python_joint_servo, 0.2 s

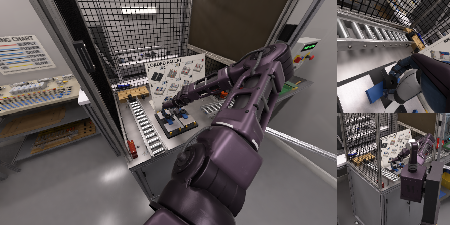R joints 32 117 -69 118 78 -15 25, 319 -466 64, 0 0 -100, 100 -9 0, 28, tips 13 19 104, 20 59 105, 5 60 105, -8 34 51, -17 34 45. Torso joints 689. Base. Head -60 43. Camera 91 -76 516, 36 -63 -68, -87 -50 0
arm.servo_j([0.561, 2.044, -1.199, 2.056, 1.366, -0.267, 0.442])
arm.gripper.move(0.028)
arm.move_thumb(0.013, 0.019, 0.104)
arm.move_index(0.020, 0.059, 0.105)
arm.move_middle(0.005, 0.060, 0.105)
arm.move_ring(-0.008, 0.034, 0.051)
arm.move_little(-0.017, 0.034, 0.045)
torso.move(0.689)
base.move(0.000, 0.000, 0.000)
head.move(-1.050, 0.751)

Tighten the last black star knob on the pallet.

arm.servo_j([0.703, 2.023, -1.269, 2.108, 1.083, -0.409, 0.796])
arm.gripper.move(0.013)
arm.move_thumb(0.015, 0.043, 0.096)
arm.move_index(0.018, 0.047, 0.102)
arm.move_middle(0.005, 0.047, 0.100)
arm.move_ring(-0.008, 0.034, 0.049)
